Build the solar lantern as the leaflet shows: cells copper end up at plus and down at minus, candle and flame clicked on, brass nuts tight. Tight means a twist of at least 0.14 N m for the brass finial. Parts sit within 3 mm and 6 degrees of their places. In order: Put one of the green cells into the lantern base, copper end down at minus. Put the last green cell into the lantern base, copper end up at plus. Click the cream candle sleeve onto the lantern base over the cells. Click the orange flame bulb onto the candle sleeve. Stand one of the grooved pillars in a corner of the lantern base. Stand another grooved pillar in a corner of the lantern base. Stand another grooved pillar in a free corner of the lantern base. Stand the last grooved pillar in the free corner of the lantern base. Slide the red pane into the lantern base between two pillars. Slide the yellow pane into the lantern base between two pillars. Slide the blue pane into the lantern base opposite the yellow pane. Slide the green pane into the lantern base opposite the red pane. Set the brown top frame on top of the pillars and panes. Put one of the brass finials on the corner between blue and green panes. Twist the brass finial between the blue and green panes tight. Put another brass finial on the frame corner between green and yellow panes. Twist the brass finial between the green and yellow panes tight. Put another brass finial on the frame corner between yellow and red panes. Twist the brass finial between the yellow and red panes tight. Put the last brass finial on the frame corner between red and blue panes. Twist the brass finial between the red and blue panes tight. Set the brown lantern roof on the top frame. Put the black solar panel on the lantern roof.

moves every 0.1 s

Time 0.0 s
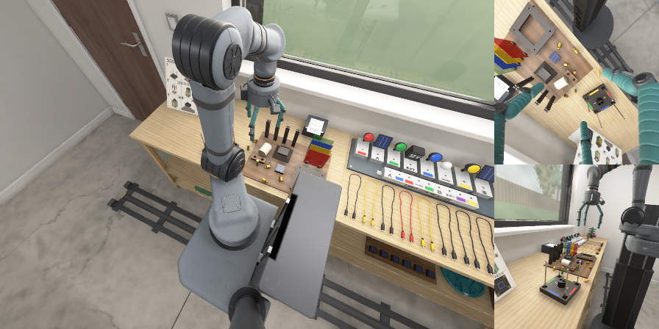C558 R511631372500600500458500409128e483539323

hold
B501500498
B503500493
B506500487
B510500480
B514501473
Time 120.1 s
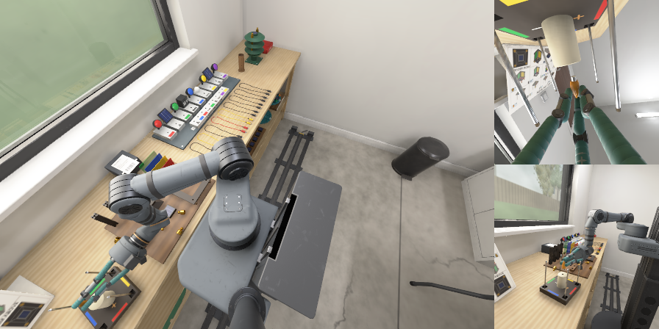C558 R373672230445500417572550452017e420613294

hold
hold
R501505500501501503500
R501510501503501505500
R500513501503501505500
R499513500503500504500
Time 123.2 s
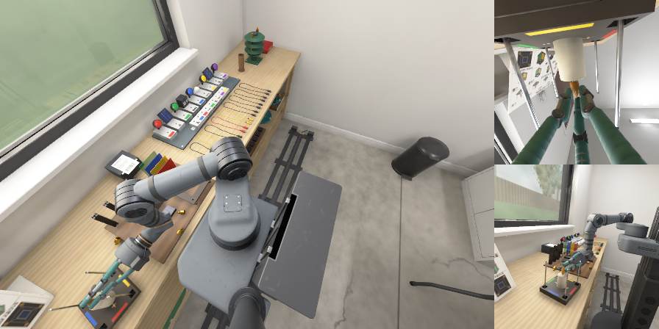C558 R373678230444500417567558454017e420620293

R502500501
R500500502
R499500502
R497500502
R497500500
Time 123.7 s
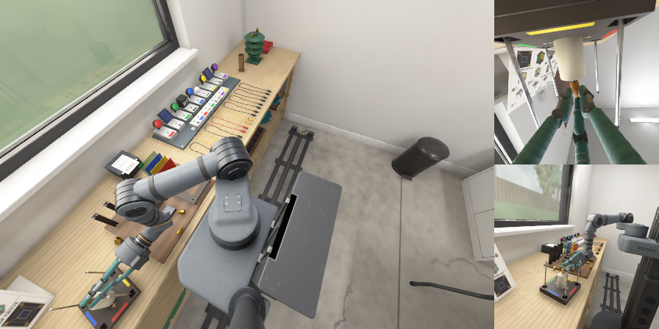C558 R373678230445499417568558454017e419620294

R497500499
R498500499
R500500499
R500501500
R500503500
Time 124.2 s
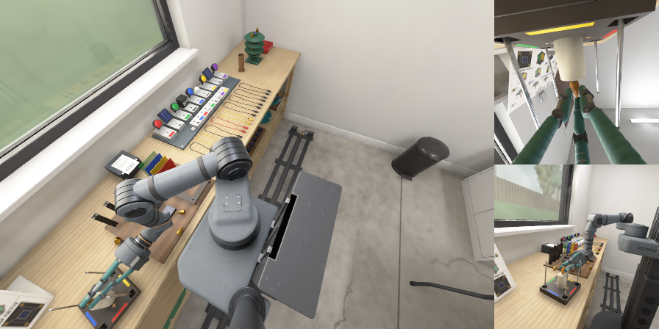C558 R373678230444500417568558454017e420620294

hold
hold
hold
R500503499501500500500
R500507499501500499500
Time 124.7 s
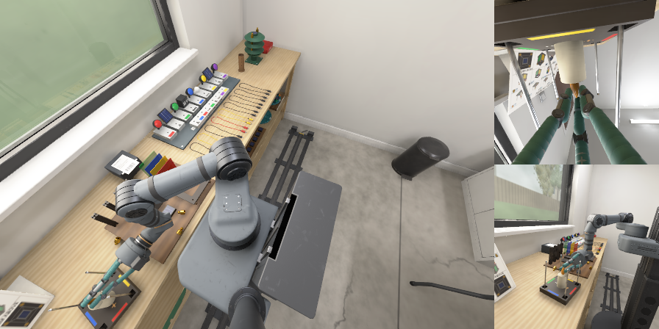C558 R373680230444500417568558455017e420621294

R500509500502500499500
R500510500502500498500
R500511500502501497500
hold
hold
R500507500502500498500
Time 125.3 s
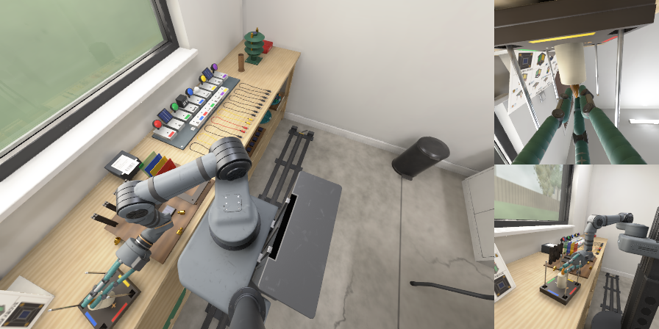C558 R373680229444500417567559454017e419622293

R500504500501500498500
R499501500500500499500
R500499500
R500498499500500500500
hold
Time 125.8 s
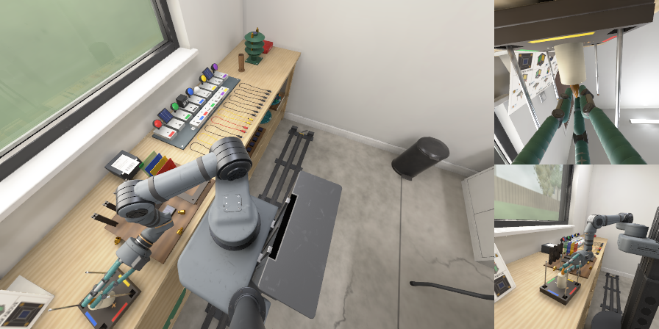C558 R373680230444500417568558454017e420621294

hold
R500498499500500500513
hold
hold
hold
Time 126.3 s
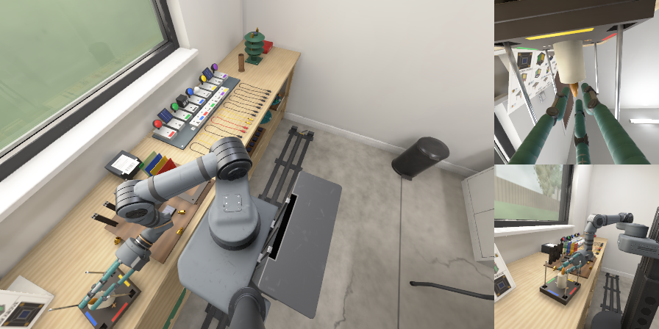C558 R373679230444500417567558454030e420621293

hold
hold
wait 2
R500493501
R500484501
R500471500
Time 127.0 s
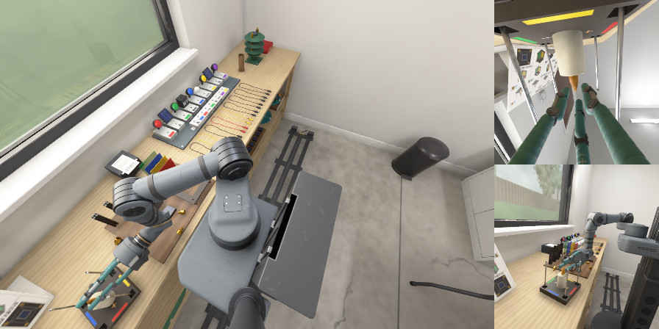C558 R373675230444500417568558454030e420618294

R500461499
R500454499
R500452500
R500451500
R499451500
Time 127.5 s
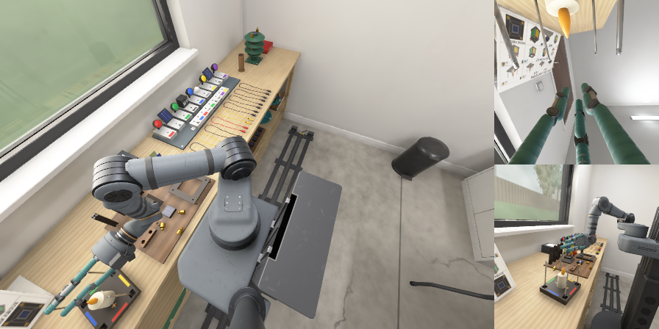C558 R373649230444501417568558454030e424593295

R499451500
R500451500
R500453500
R500456500499500501500
R499467500
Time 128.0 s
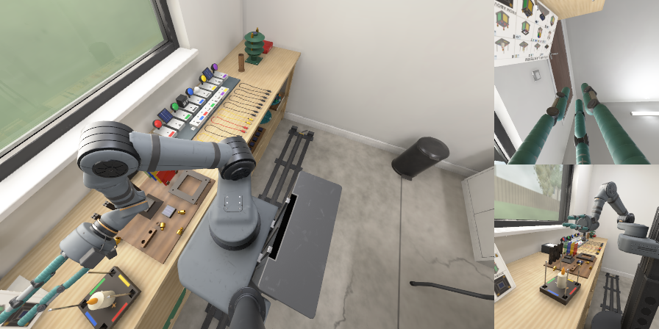C558 R373624230444500417567558454030e433570299

R499479500
R499491500
hold
R500500500
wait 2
R499501500
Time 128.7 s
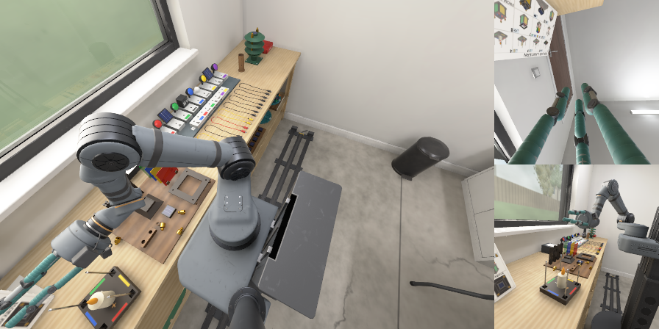C558 R373620230444499417567558454030e435566300

R495503501501501499500
R490506502503503499500
R485508503504504498500
R480511505505505497500
R476515507506506497500
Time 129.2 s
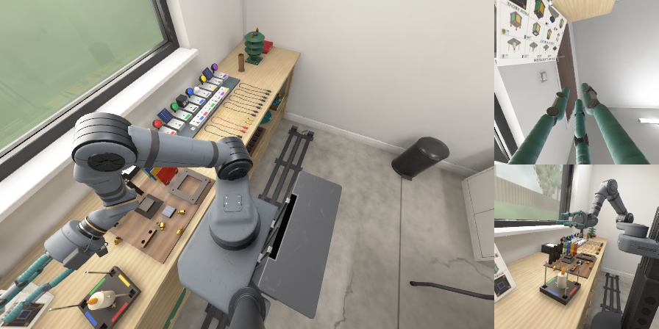C558 R367624232439505421566558453030e434566300

R473518508508508496500
R470520509509509495500
R469522511510509494500
R469526513511509493500e493500497
R470527515511510492500e495502496
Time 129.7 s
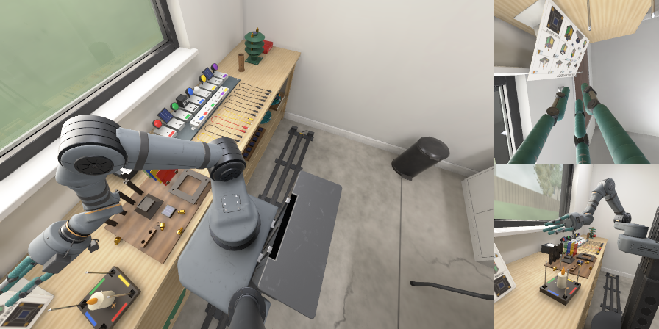C558 R349637238429527435565560454030e429566298

R472528516512510490500
R476529516513510489500
R478531516513509488500
R482531515513508487500
R488529516513508485500e490500492
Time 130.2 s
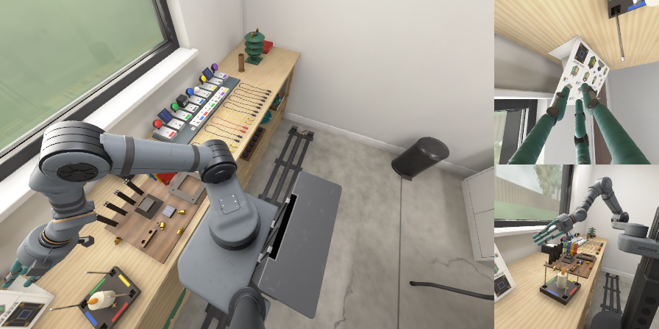C558 R337652245429552453570557456030e423567295

R494527517511510483500e492501494
R497524521506513481500
R497521528501518479500
R496516537497526477500
R498511544493533477500
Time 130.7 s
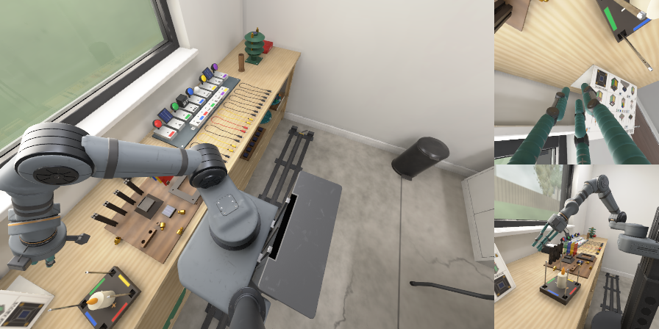C558 R335665261446582479569528434030e417565293

R501506548491538478500
R504503547491540479500
R508500543492540481500
R512498537494539482500
R514495532495538484500
